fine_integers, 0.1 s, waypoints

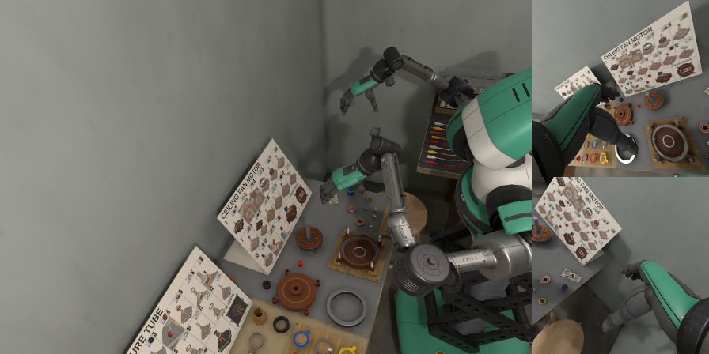R 403 -415 339, 0 0 -100, 100 0 0, 96, tips 15 -12 123, 21 106 124, 4 106 125, -13 107 122, -28 104 102. L 466 2 331, 0 0 -100, -100 0 0, 96, tips 15 12 123, 21 -106 124, 4 -106 125, -13 -107 122, -28 -104 102. Base. Camera 481 826 1235, 18 -69 -70, -98 -12 -13
40297,-41496,33862,-22184,-22216,3,9600,1492,-1200,12307,2113,10564,12424,394,10633,12533,-1255,10668,12163,-2816,10435,10223,46604,215,33134,-22216,22196,37,9600,1512,1200,12309,2107,-10570,12422,399,-10625,12528,-1252,-10687,12156,-2813,-10442,10219,0,0,0

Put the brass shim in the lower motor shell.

40288,-41169,34013,-22204,-22233,27,9600,1492,-1200,12307,2112,10562,12425,393,10631,12533,-1256,10666,12164,-2816,10434,10224,46590,528,33139,-22224,22213,3,9600,1512,1200,12309,2107,-10570,12422,399,-10625,12528,-1252,-10687,12156,-2813,-10442,10219,579,3956,-1229
